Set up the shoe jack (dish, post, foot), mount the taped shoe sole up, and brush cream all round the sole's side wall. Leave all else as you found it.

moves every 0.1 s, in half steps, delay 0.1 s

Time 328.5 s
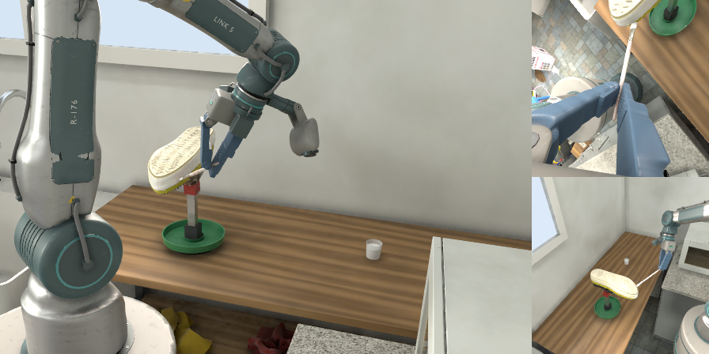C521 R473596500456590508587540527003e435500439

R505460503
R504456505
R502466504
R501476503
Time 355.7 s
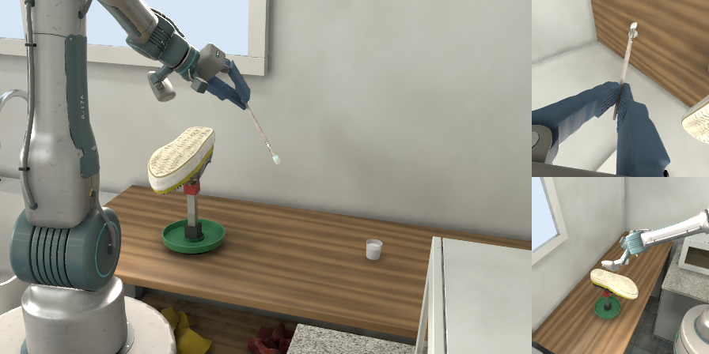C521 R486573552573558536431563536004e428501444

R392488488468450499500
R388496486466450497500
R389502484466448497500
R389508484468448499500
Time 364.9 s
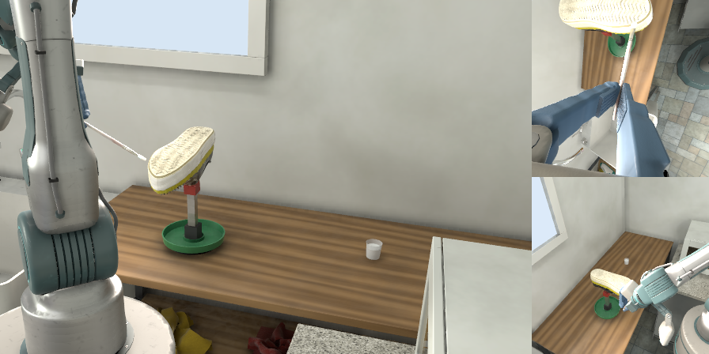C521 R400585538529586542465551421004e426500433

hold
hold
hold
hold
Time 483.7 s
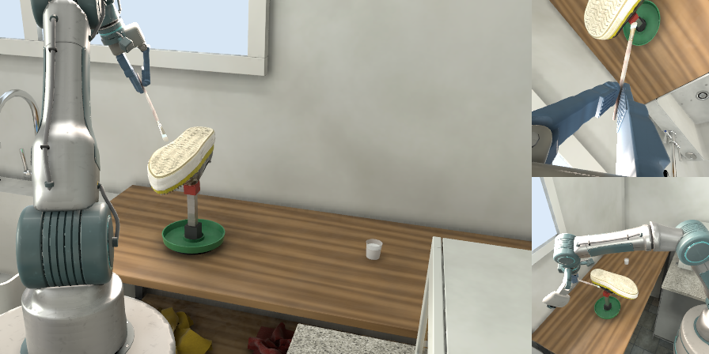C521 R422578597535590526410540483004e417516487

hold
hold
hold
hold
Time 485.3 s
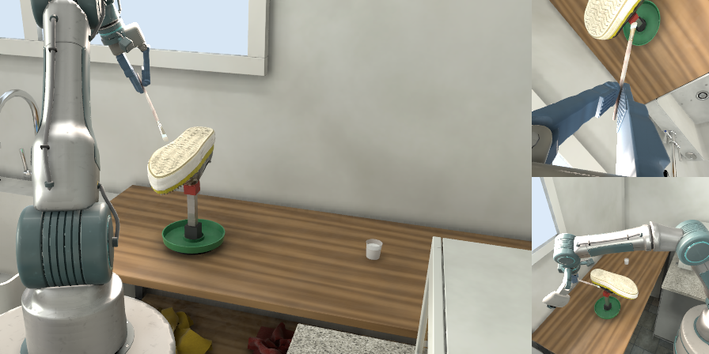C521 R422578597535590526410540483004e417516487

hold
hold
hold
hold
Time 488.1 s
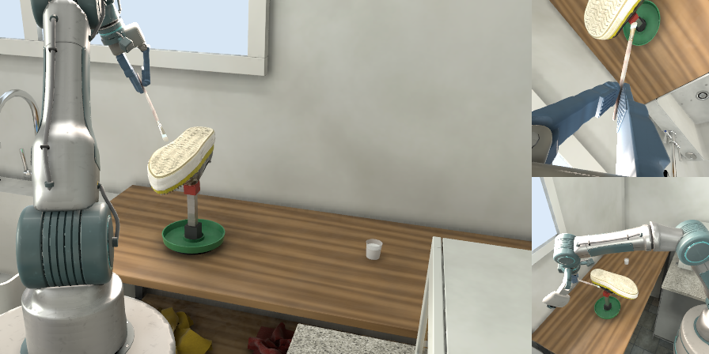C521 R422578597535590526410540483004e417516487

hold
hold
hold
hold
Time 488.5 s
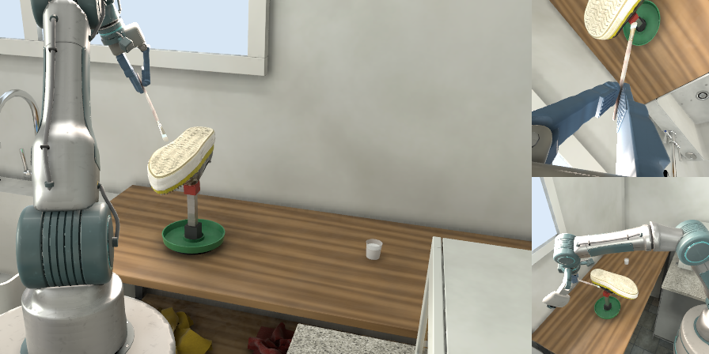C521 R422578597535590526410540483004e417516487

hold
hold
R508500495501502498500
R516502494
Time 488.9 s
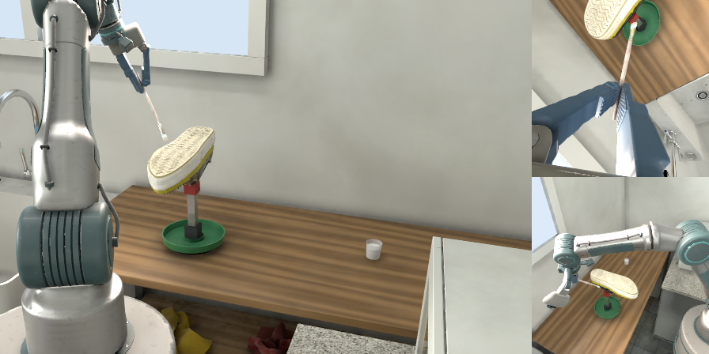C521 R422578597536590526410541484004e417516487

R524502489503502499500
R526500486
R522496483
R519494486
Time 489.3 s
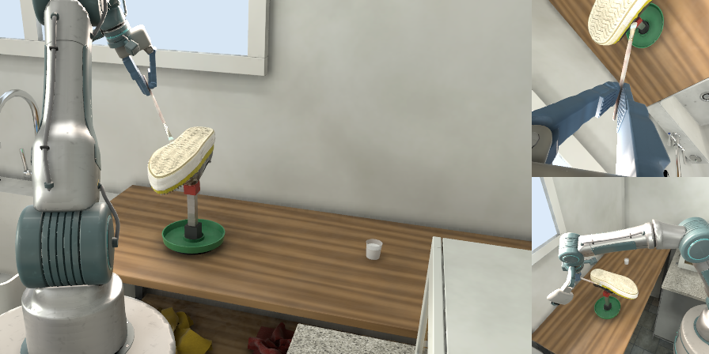C521 R427579595536589527410541485004e419514484

R517494503500502500500
R516494524
R515494536
R516494538
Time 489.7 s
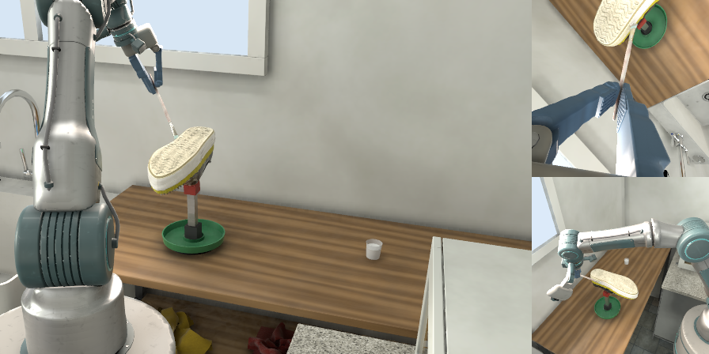C521 R430578598536590526410541486004e419516486

R519494538
R521494537
R524494534
R526494530
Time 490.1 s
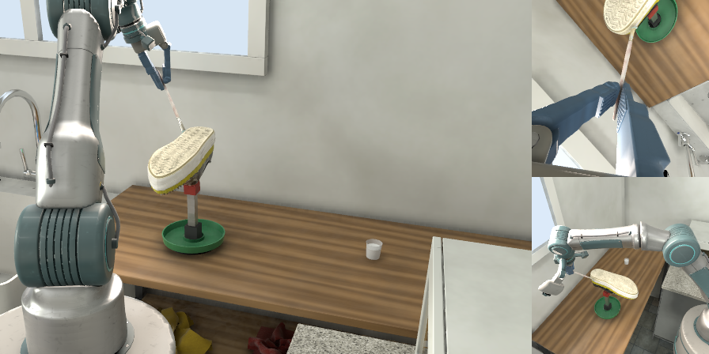C521 R434577607536590526410541486004e420522495

R528496523
R530496517
R530494509
R530496505
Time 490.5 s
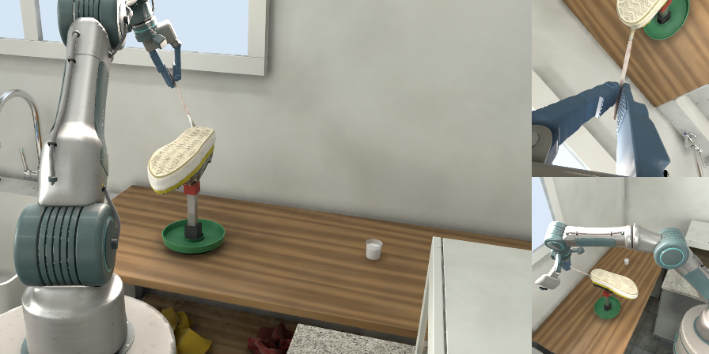C521 R439577613536589526410541486004e422527501

R528496501
R523492498
R513484494
R503480492
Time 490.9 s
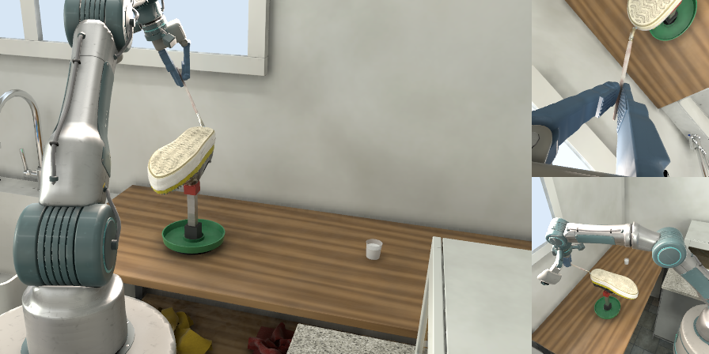C521 R445576614536589526410541486004e425527502

R490482494
R482488495
R475494494
R473498487
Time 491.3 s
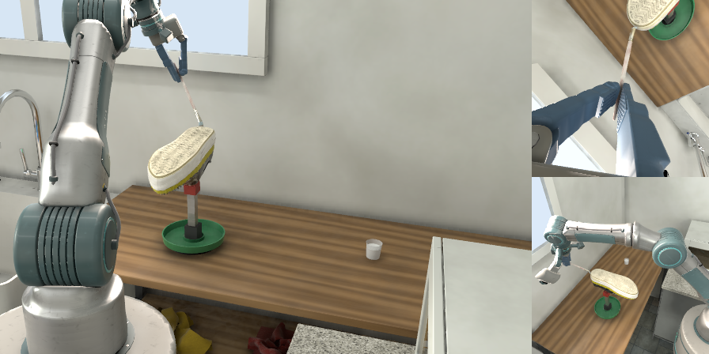C521 R441574613537589526410541486004e423527502

R470498481
R471498475
R471500467
R475500461
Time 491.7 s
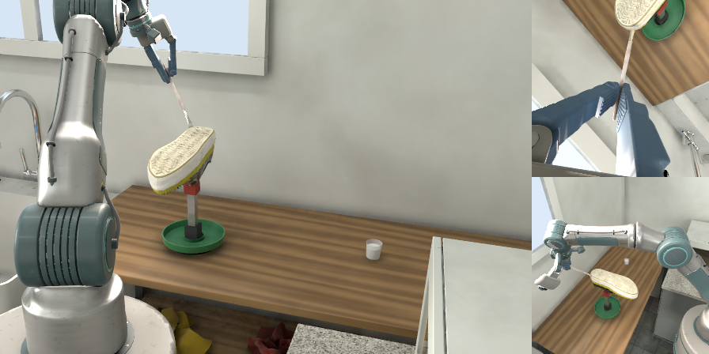C521 R435574609537589526410541486004e420523497

R480500457
R484500454
R484500454
R486500455
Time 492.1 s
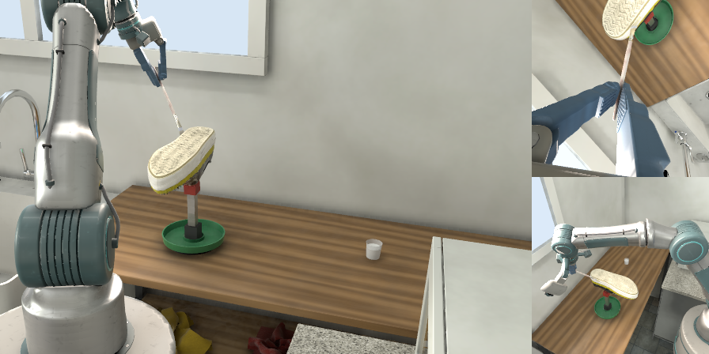C521 R431575601537589526410541486004e420518491

R488500459
R490500468
R488500485
R485502502
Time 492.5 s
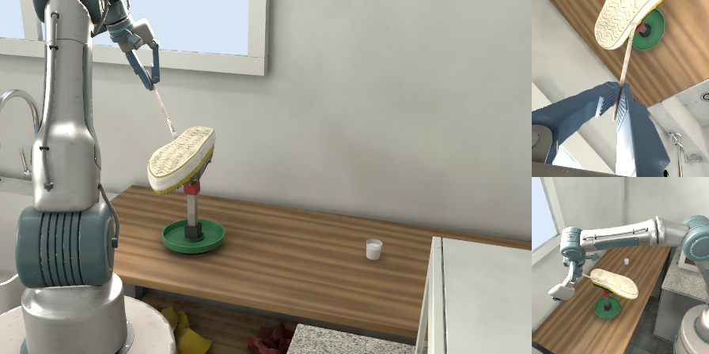C521 R428575594537589526410541486004e419514483

R482506510
R479508510
R481508507
R488506504
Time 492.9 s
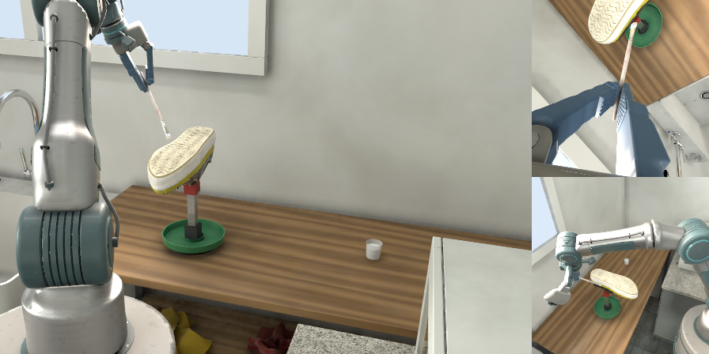C521 R424577596537589526410541486004e417515486

R494500501
R499498497
hold
hold
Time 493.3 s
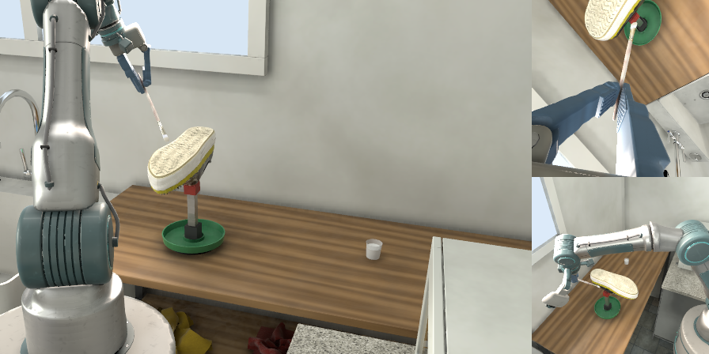C521 R422578597537589526410541486004e416516487

hold
hold
R503496495
R506496494
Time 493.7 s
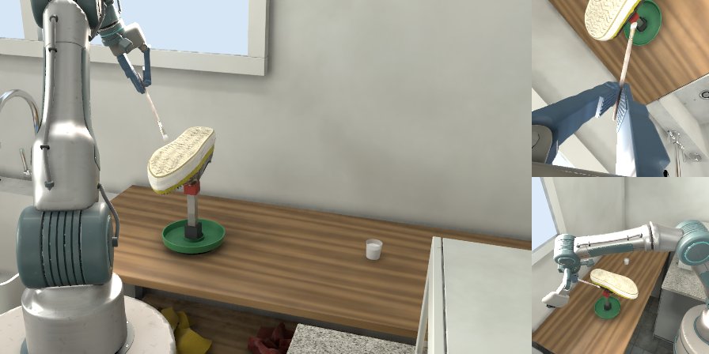C521 R422578597537589526410541486004e417516487

hold
hold
hold
hold
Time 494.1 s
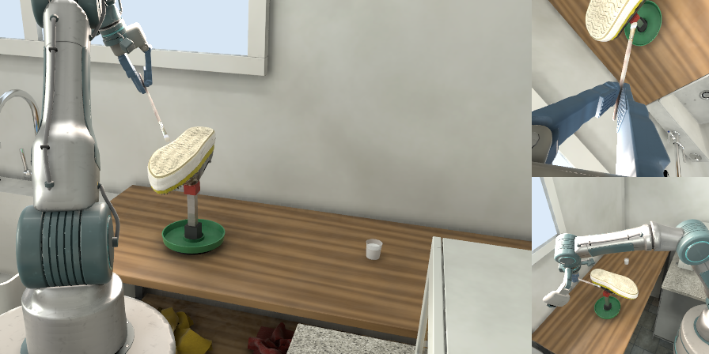C521 R423578597536589526410541486004e417516487

hold
hold
hold
hold
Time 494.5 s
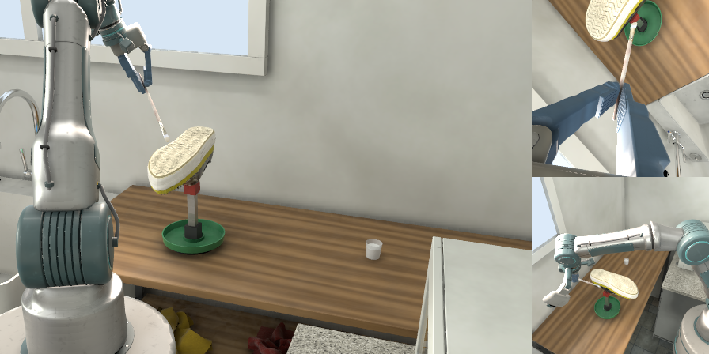C521 R423578597537589526410541486004e417516487

hold
hold
hold
hold
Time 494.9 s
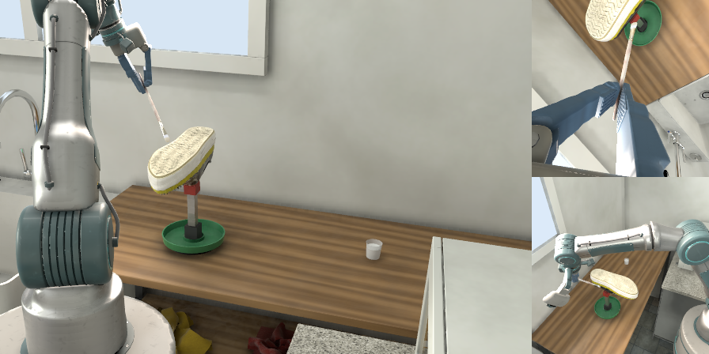C521 R423578597537589526410541486004e417516487

hold
hold
hold
hold
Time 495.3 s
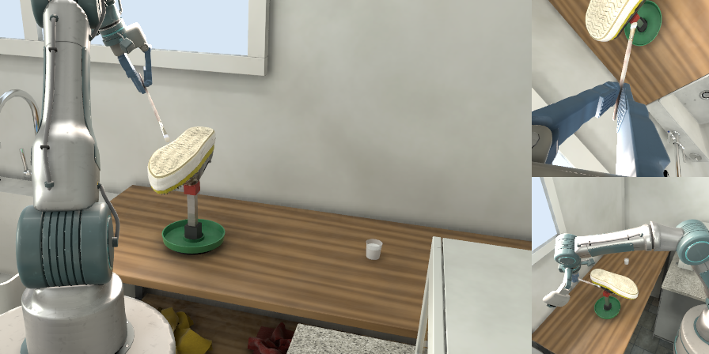C521 R423578597537589526410541486004e417516487

hold
hold
hold
hold
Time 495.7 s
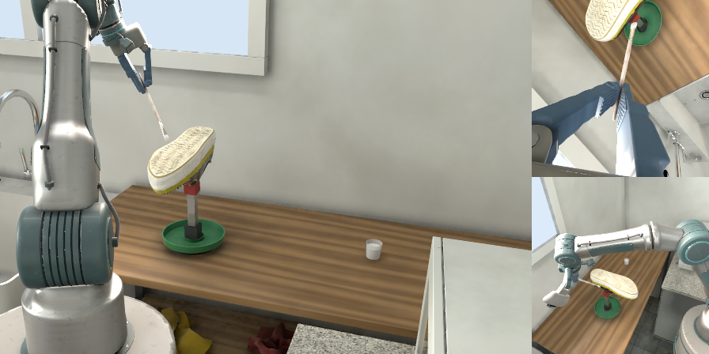C521 R423578597537589526410541486004e417516487

hold
hold
hold
hold
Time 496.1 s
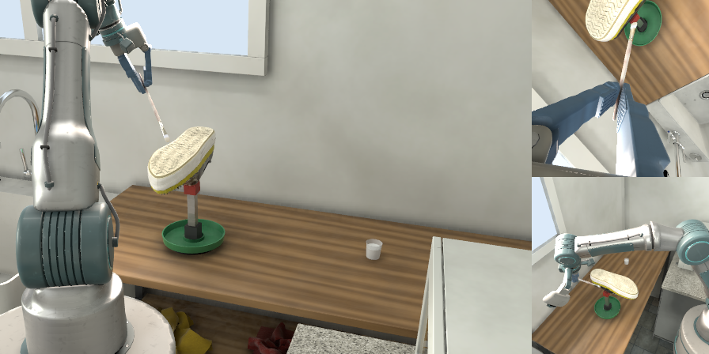C521 R423578597537589526410541486004e417516487

hold
hold
hold
hold
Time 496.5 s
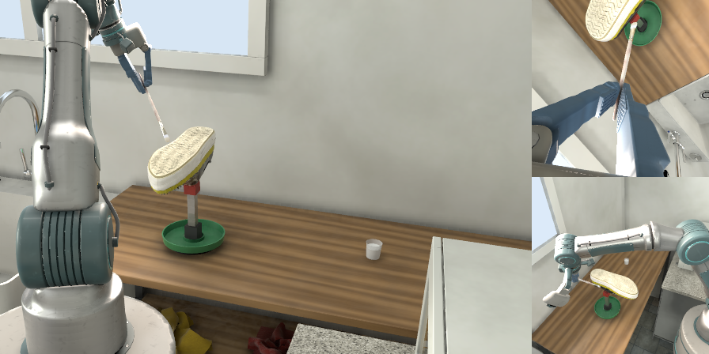C521 R423578597537589526410541486004e417516487

hold
hold
hold
hold
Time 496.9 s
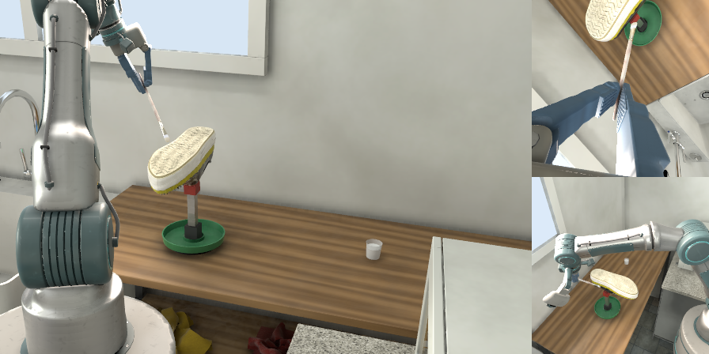C521 R423578597537589526410541486004e417516487

hold
hold
hold
hold
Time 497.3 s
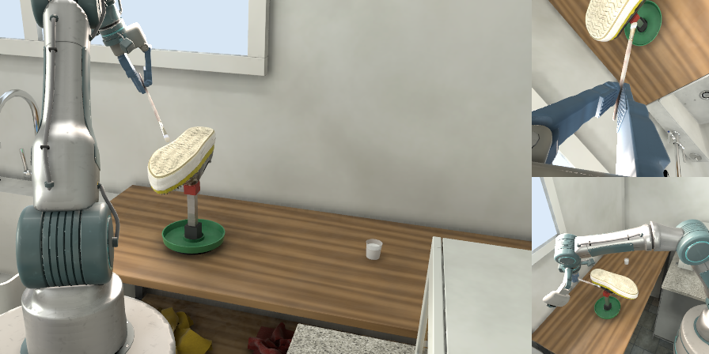C521 R423578597537589526410541486004e417516487

hold
hold
hold
hold
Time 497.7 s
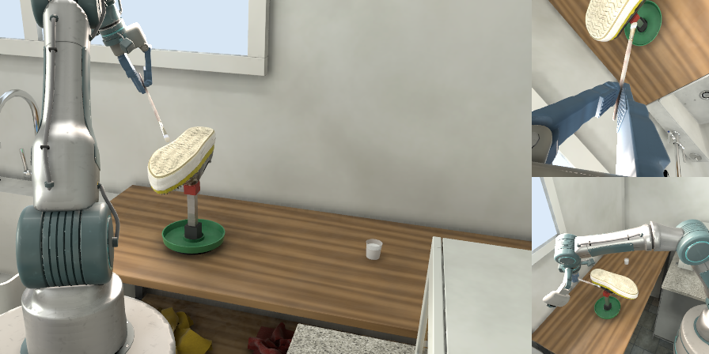C521 R423578597537589526410541486004e417516487

hold
hold
hold
hold
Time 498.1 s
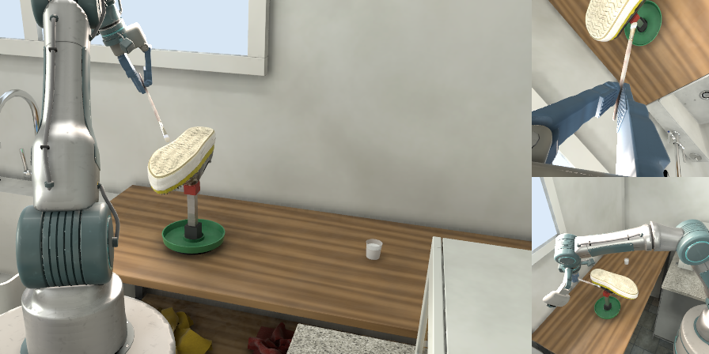C521 R423578597537589526410541486004e417516487

hold
hold
hold
hold
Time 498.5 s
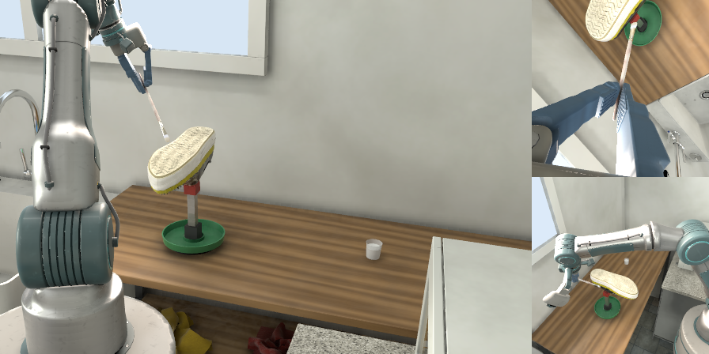C521 R423578597537589526410541486004e417516487

hold
hold
hold
hold
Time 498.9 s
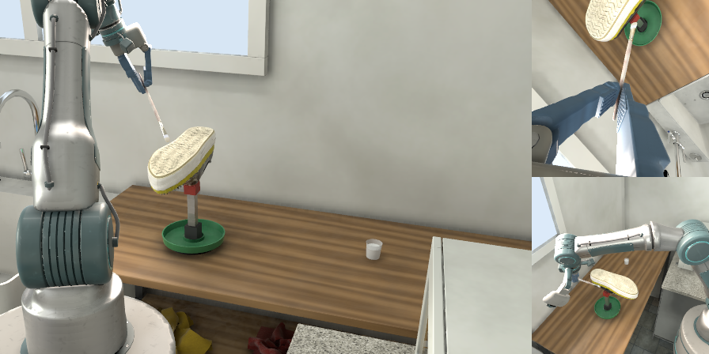C521 R423578597537589526410541486004e417516487

hold
hold
hold
hold
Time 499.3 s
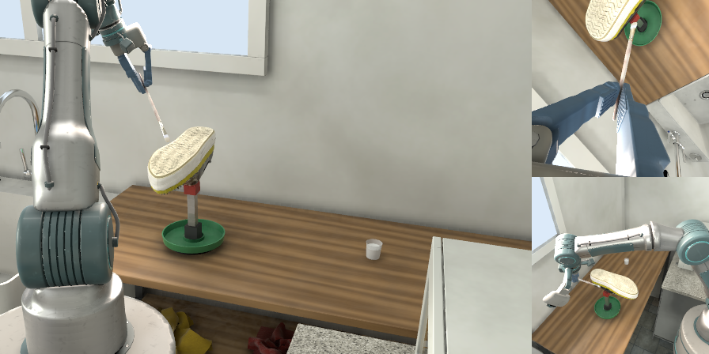C521 R423578597537589526410541486004e417516487

hold
hold
hold
hold
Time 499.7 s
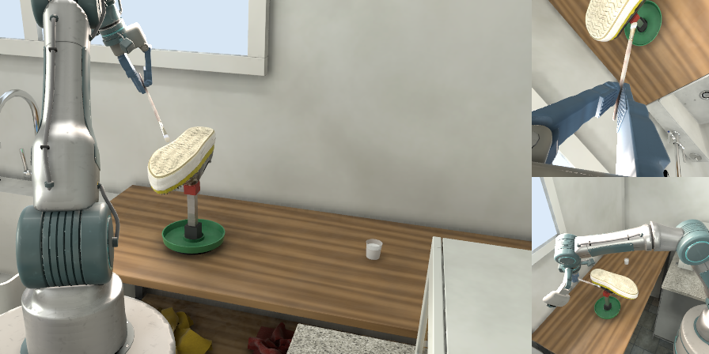C521 R423578597537589526410541486004e417516487

hold
hold
hold
hold
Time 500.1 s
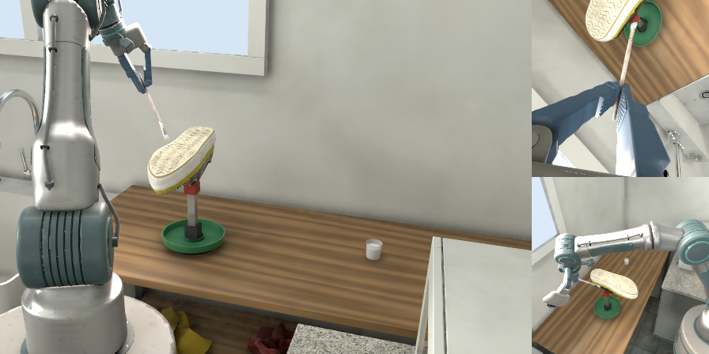C521 R423578597537589526410541486004e417516487

hold
hold
hold
hold
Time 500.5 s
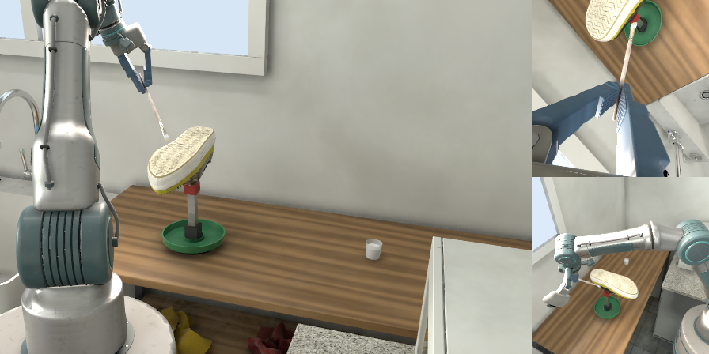C521 R423578597537589526410541486004e417516487

hold
hold
hold
hold
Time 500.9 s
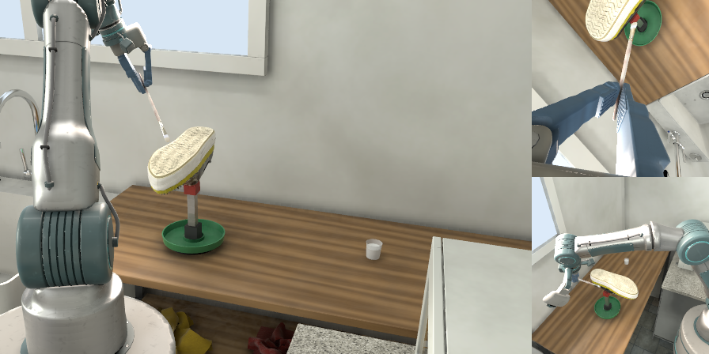C521 R423578597537589526410541486004e417516487

hold
hold
hold
hold
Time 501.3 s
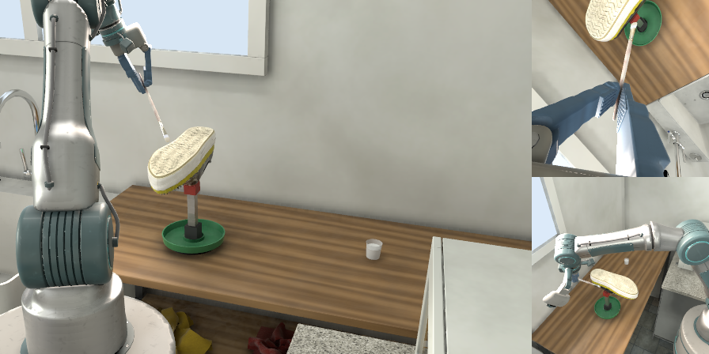C521 R423578597537589526410541486004e417516487

hold
hold
hold
hold
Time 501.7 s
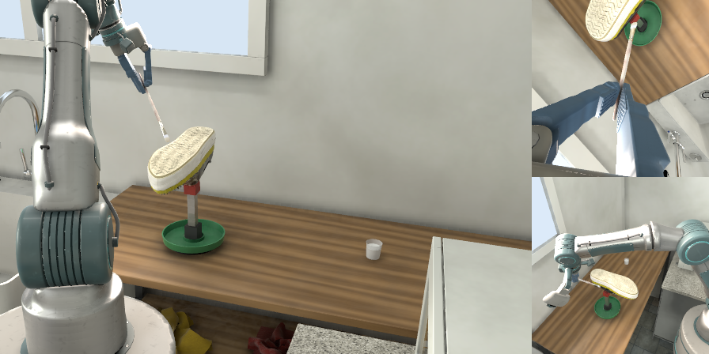C521 R423578597537589526410541486004e417516487

hold
hold
hold
hold
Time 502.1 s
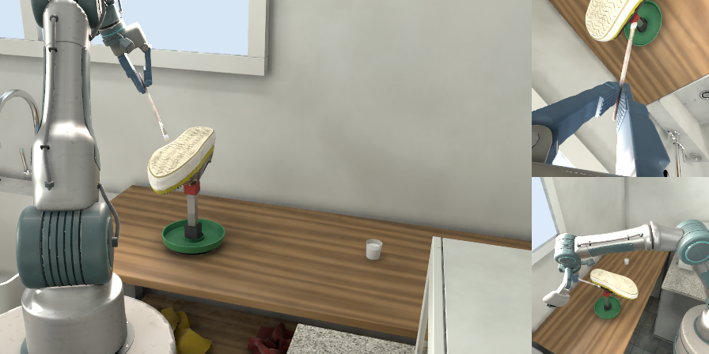C521 R423578597537589526410541486004e417516487

hold
hold
hold
hold
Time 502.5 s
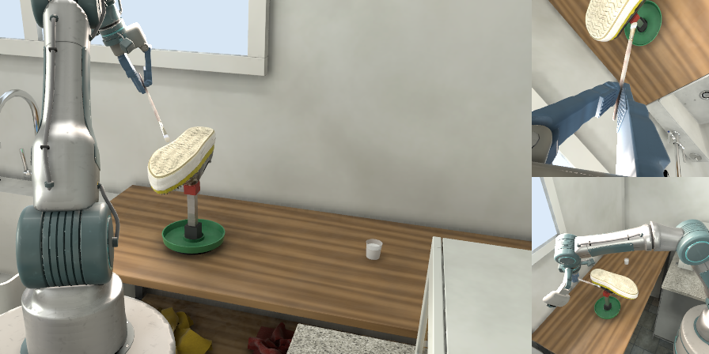C521 R423578597537589526410541486004e417516487

hold
hold
hold
hold
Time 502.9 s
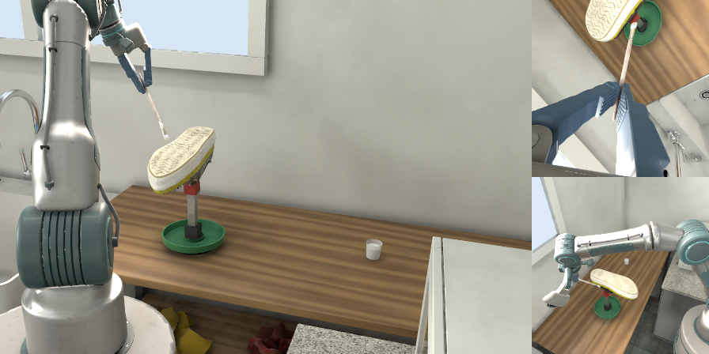C521 R423578597537589526410541486004e417516487

hold
hold
hold
hold
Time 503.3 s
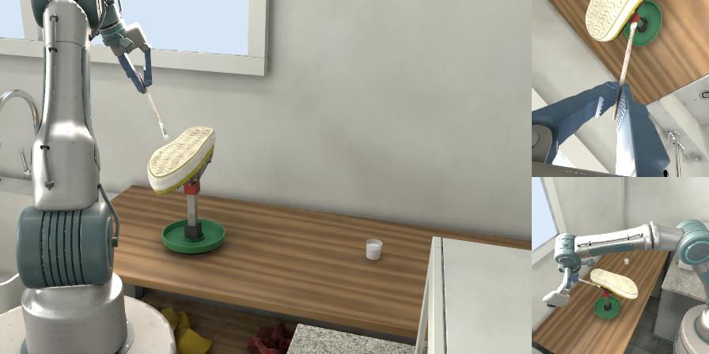C521 R423578597537589526410541486004e417516487

hold
hold
hold
hold
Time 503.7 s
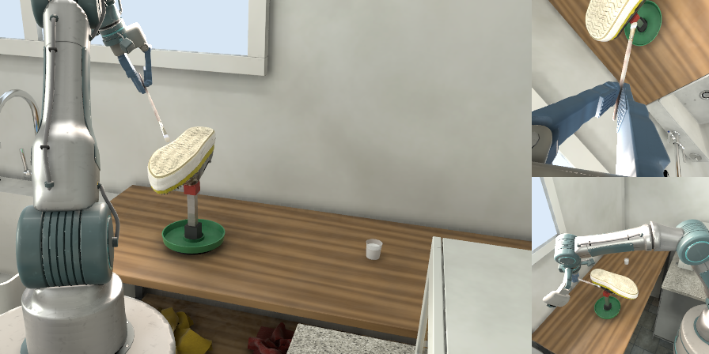C521 R423578597537589526410541486004e417516487

hold
hold
hold
hold
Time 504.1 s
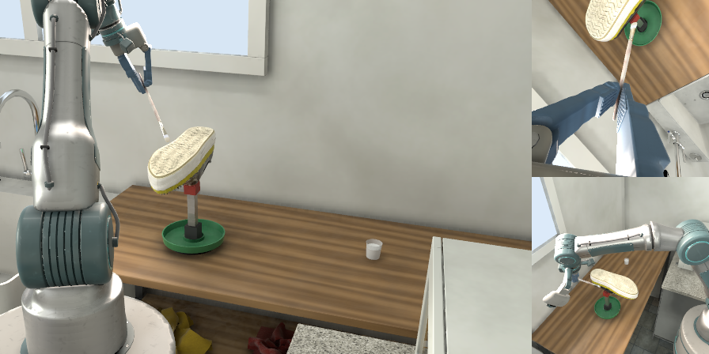C521 R423578597537589526410541486004e417516487

hold
hold
hold
hold
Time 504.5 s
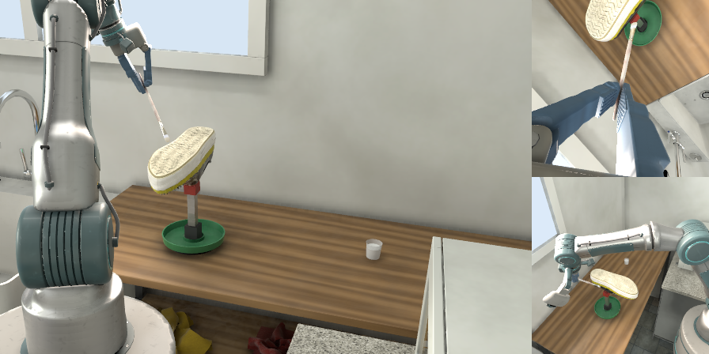C521 R423578597537589526410541486004e417516487

hold
hold
hold
hold
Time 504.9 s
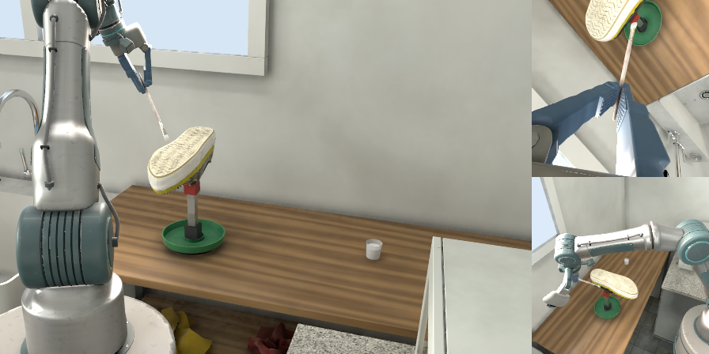C521 R423578597537589526410541486004e417516487

hold
hold
hold
hold
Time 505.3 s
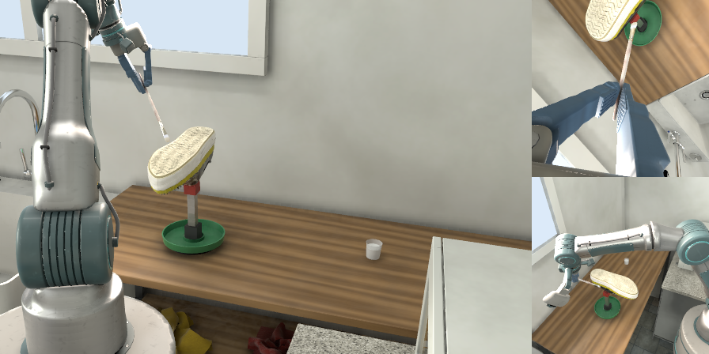C521 R423578597537589526410541486004e417516487

hold
hold
hold
hold
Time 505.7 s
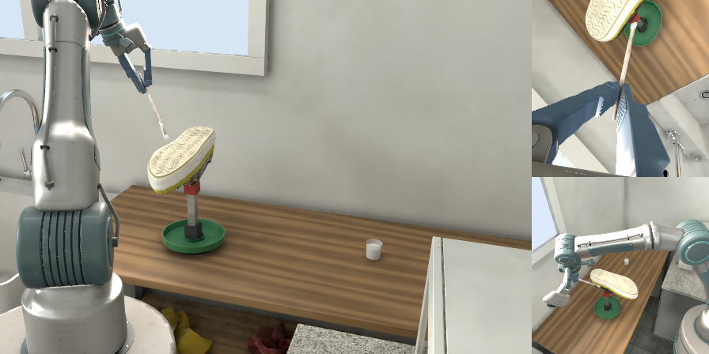C521 R423578597537589526410541486004e417516487

hold
hold
hold
hold
